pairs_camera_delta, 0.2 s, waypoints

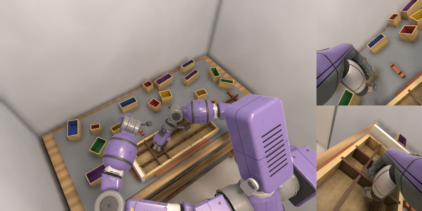R 23 222 1132, 2 61 79, -74 54 -40, 17, tips 14 30 124, 21 64 124, 4 61 123, -10 40 67. L -138 113 1049, 1 59 81, 39 74 -54, 14, tips 14 -28 124, 21 -56 125, 4 -57 126, -10 -40 66. Base. Camera 1104, 0 -58 -81

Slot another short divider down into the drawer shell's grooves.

R: position x=+0 y=+0 z=+0 grip=-1 thumb thumb_x=-1 thumb_y=-1 thumb_z=+1 index index_x=+0 index_y=-1 index_z=+1 middle middle_x=+0 middle_y=+0 middle_z=+2 ring ring_x=+0 ring_y=-1 ring_z=+0 | L: position x=+0 y=+0 z=+0 rotation rx=+0.1 ry=+0.1 rz=+0.1 grip=-1 thumb thumb_x=+0 thumb_y=+0 thumb_z=+1 index index_x=+0 index_y=+0 index_z=+0 middle middle_x=+0 middle_y=+0 middle_z=-1 ring ring_x=+0 ring_y=+1 ring_z=+0 | base forward=+0 left=+0 turn_left=+0.0
